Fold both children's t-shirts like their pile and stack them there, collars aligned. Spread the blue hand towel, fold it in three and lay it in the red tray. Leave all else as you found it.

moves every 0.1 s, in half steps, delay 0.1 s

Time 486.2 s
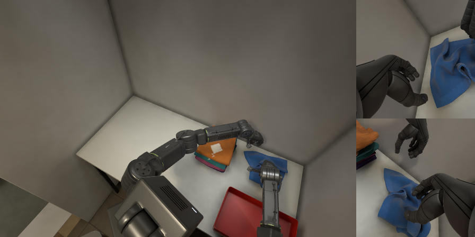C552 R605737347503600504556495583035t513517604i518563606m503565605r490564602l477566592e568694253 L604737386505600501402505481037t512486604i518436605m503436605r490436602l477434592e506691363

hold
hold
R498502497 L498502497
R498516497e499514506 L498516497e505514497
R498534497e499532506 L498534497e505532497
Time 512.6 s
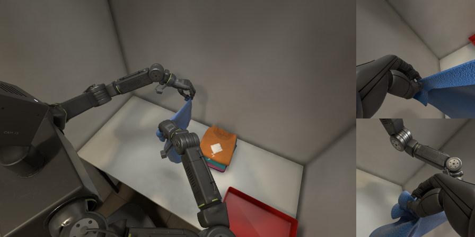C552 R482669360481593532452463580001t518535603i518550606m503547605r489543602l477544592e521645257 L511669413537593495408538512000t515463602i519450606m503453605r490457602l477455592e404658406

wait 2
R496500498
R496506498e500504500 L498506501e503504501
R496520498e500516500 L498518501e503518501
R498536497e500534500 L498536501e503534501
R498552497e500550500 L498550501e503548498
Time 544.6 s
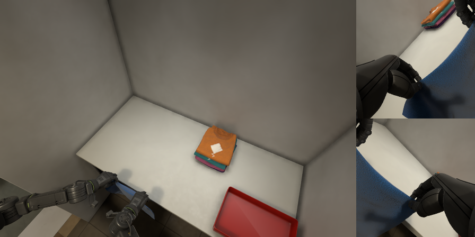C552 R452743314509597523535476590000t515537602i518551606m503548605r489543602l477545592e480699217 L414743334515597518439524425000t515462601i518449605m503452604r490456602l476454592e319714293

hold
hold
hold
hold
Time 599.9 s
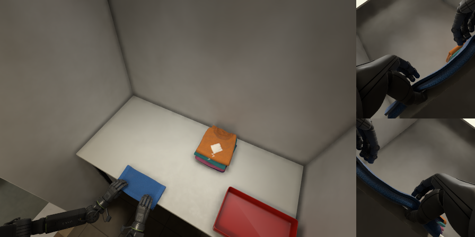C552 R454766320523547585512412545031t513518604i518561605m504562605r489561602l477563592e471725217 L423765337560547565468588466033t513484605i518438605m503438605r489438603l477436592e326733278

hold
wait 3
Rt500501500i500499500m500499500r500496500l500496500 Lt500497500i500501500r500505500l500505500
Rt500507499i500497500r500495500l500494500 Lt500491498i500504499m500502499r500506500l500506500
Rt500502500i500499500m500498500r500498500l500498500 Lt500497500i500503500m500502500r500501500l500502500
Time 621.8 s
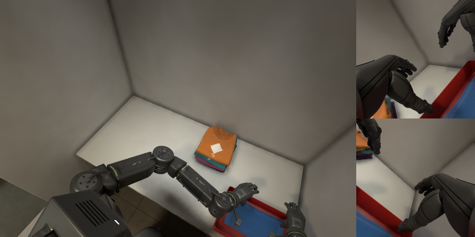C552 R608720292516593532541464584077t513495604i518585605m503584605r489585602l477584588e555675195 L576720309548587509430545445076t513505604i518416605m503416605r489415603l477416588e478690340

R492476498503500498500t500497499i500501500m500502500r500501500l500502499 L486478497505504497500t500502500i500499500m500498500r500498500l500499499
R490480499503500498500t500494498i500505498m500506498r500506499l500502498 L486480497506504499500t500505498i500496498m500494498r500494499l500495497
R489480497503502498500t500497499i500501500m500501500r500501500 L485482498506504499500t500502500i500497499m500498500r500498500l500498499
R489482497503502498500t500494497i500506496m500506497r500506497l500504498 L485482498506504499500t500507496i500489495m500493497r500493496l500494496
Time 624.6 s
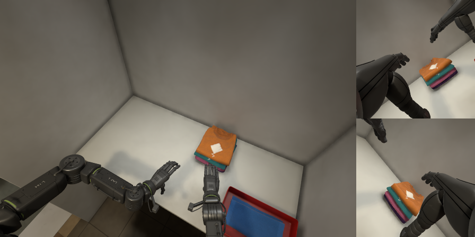C552 R529714325504591541509459591080t513469589i518610590m503611590r489611588l475604572e518673212 L490714328543585530450550430080t513531588i518390590m503389591r489389588l474396572e389687328

B475507525
B488504513
hold
hold
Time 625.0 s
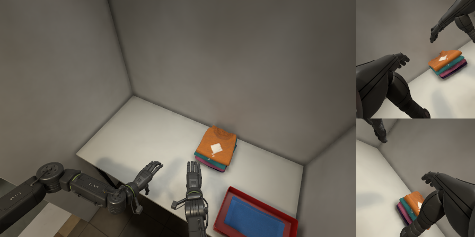C552 R510714328501591541502459591080t513469589i518610590m503611590r489611588l474604571e509673216 L471714328540585533456550426080t513531588i518390590m503389591r489389588l474396572e371687319

hold
hold
hold
hold
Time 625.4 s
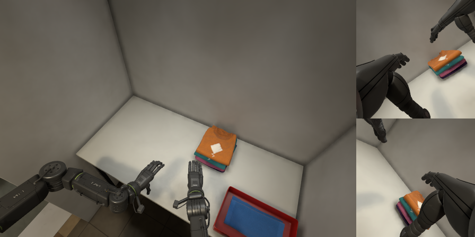C552 R512714329500591541502459591080t513469589i518610590m503611590r489611588l474604571e509673215 L473714328540585533455550426080t513531588i518390590m503389591r489389588l474396571e371687320

hold
hold
hold
hold
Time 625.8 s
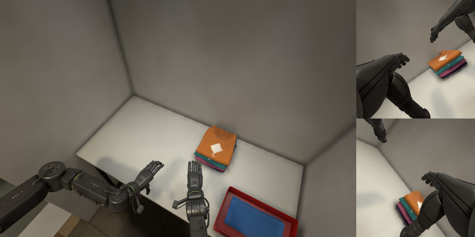C552 R511714329501591541502459591080t513469589i518610590m503611590r489611588l474604571e509673215 L472714328540585533455550426080t513531588i518390590m503389591r489389588l474396571e371687320

hold
hold
hold
hold
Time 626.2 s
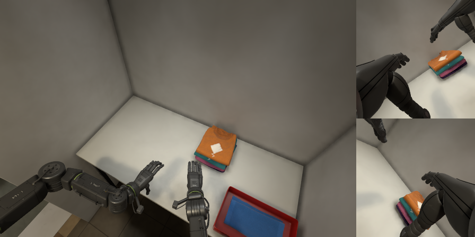C552 R511714328501591541502459591080t513469589i518610590m503611590r489611588l474604571e509673215 L472714328540585533455550426080t513531588i518390590m503389591r489389588l474396571e371687320

hold
hold
hold
hold
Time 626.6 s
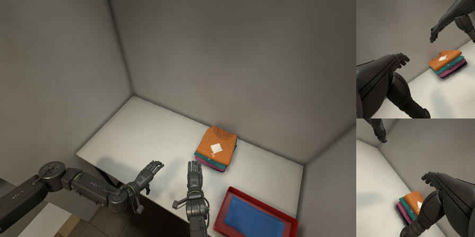C552 R511714328501591541502459591080t513469589i518610590m503611590r489611588l474604571e509673215 L472714328540585533455550426080t513531588i518390590m503389591r489389588l474396571e371687320

hold
hold
hold
hold
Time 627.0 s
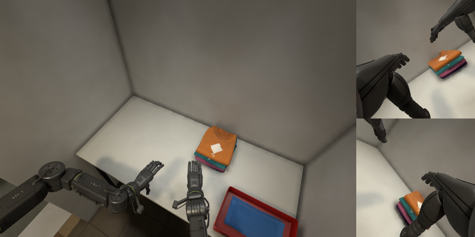C552 R511714328501591541502459591080t513469589i518610590m503611590r489611588l474604571e509673215 L472714328540585533455550426080t513531588i518390590m503389591r489389588l474396571e371687320

done
